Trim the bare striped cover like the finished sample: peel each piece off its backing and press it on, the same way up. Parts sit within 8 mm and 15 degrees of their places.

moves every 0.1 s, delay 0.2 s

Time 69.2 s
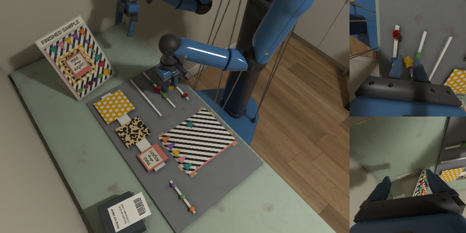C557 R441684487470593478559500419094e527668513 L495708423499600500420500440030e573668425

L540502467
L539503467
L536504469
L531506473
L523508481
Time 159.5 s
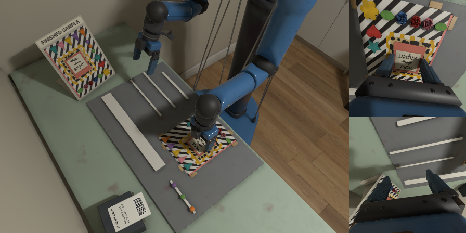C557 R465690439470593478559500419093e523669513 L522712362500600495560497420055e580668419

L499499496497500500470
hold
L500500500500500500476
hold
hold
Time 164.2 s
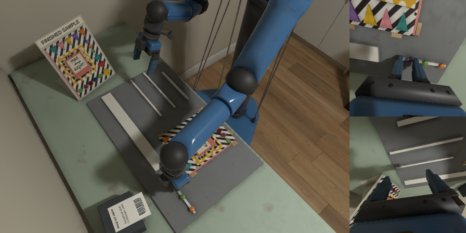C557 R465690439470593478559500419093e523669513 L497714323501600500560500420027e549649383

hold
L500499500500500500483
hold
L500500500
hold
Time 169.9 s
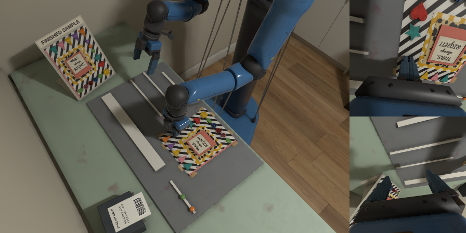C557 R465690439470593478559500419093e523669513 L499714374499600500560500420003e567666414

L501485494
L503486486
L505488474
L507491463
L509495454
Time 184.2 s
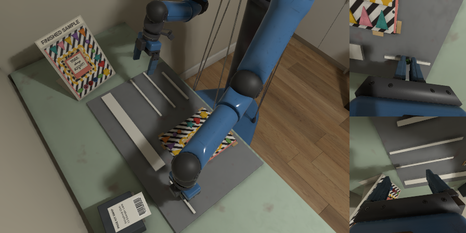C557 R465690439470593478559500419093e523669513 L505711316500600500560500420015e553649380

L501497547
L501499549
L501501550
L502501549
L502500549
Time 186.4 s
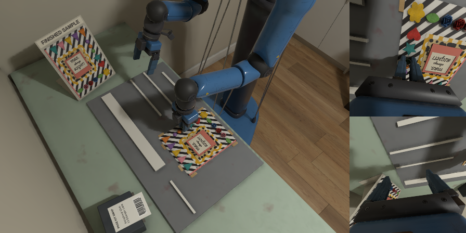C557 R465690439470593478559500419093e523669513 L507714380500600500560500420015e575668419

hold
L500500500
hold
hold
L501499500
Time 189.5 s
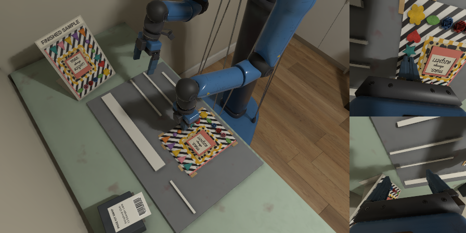C557 R465691439470593478559500419093e523669513 L508713380500600500560500420003e576668420

L522477495497500505540
L531472493495500506540
L538473491494499507540
L542476489493500508540
L543477489493500508540
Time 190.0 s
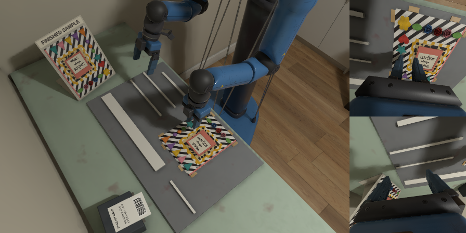C557 R465690439470593478559500419093e523669513 L517702378493600495560500420033e584669424

L543477490494500508532
L540479490494500507500
L535482491494500506500
L525487494495500505500
L515492496497499503500
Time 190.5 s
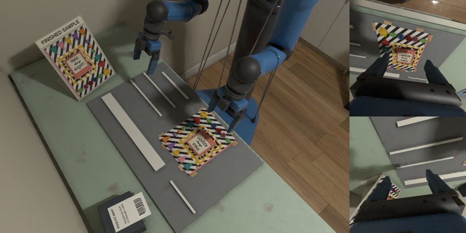C557 R465690439470593478559500419093e523669513 L540690373478596484560501420094e597667439

L507497498
hold
L500500499
hold
hold
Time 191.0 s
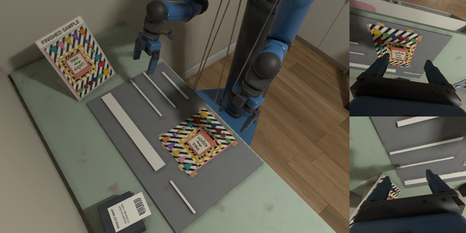C557 R465690439470593478559500419093e523669513 L547686371473594479560500420094e597665446

hold
hold
hold
hold
hold
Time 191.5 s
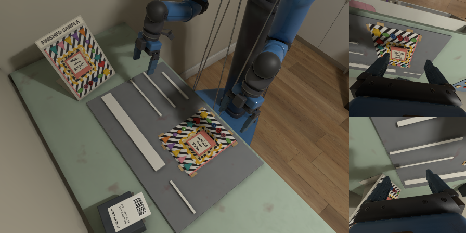C557 R465690439470593478559500419093e523669513 L547686371473594479560500420094e597666446

hold
hold
hold
hold
hold
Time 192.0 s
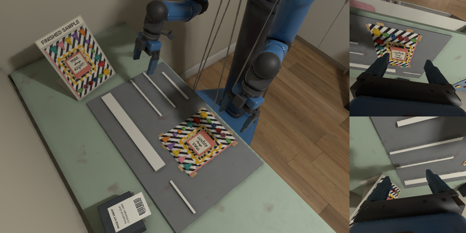C557 R465690439470593478559500419093e523669513 L547686371473594479560500420094e597666446

done
